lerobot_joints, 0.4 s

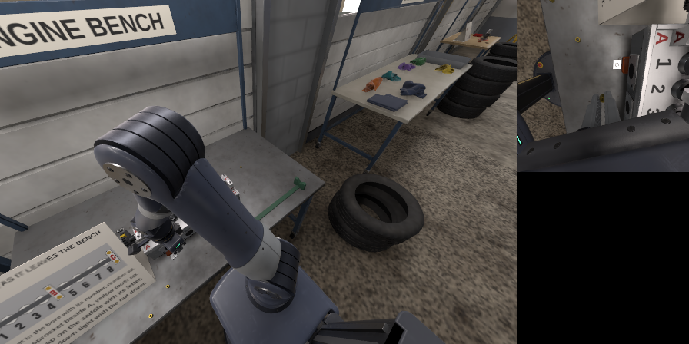R joints -32 34 110 1 36 -75, 363 188 115, 0 1 -100, 96 27 0, 9. Torso joints 574. Base. Head -40 48. Camera 1 103 778, 51 -43 -74, -65 -76 0
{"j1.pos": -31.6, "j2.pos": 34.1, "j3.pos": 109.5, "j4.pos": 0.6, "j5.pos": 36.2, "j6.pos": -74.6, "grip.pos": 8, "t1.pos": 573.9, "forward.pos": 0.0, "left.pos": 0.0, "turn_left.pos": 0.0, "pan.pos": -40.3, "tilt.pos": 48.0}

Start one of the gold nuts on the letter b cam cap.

{"j1.pos": -19.4, "j2.pos": 30.1, "j3.pos": 102.6, "j4.pos": 0.2, "j5.pos": 47.3, "j6.pos": -85.6, "grip.pos": 0, "t1.pos": 573.9, "forward.pos": 0.0, "left.pos": 0.0, "turn_left.pos": 0.0, "pan.pos": -40.2, "tilt.pos": 48.0}
